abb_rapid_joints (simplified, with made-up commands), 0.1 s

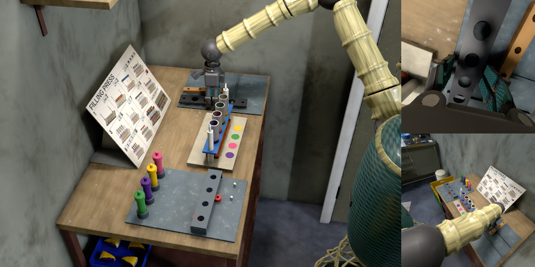R joints 146 34 9 95 -41 -58 7, 756 -441 36, -1 0 -100, 10 -100 0, 66. Torso joints 475. Camera 405 997 1140, 21 -72 -66, -97 -25 -3
MoveAbsJ [146.0,33.9,9.1,95.3,-40.7,-57.6,7.2], v10, fine, tool0;
g_MoveTo 65.6;
Set_torso [475.3];

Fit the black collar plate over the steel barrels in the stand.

MoveAbsJ [146.0,34.0,9.2,95.2,-40.6,-57.7,7.1], v10, fine, tool0;
g_MoveTo 44.6;
